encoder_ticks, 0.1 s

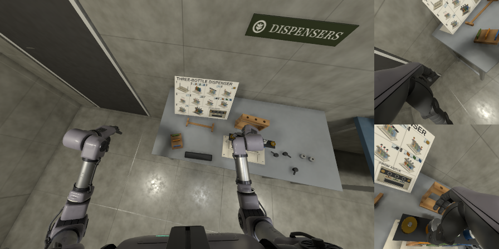R joints -7 6 107 -15 -70 37, 429 -355 161, -1 0 -100, 84 -54 0, 51, tips 11 10 125, 23 76 125, 5 76 125, -11 40 66, -27 38 60. L joints -6 35 122 29 -89 -2, 392 404 239, -22 22 -95, -92 26 28, 96, tips 15 12 123, 26 -105 124, 5 -106 125, -16 -106 122, -40 -102 103. Torso joints 729. Base. Camera 215 -2 916, 36 -1 -93, -3 -100 0
1970,2117,3270,1873,1248,2464,51,11,10,125,23,76,125,5,76,125,-11,40,66,-27,38,60,1975,2447,3432,2379,1041,2020,96,15,12,123,26,-105,124,5,-106,125,-16,-106,122,-40,-102,103,729,0,0,2048

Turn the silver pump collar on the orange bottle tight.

1950,2044,3292,1809,1254,2443,43,17,19,124,23,76,125,5,75,125,-11,40,66,-27,38,60,1972,2449,3433,2381,1042,2022,96,15,12,123,26,-105,124,5,-106,125,-16,-106,122,-40,-102,103,729,0,0,2048
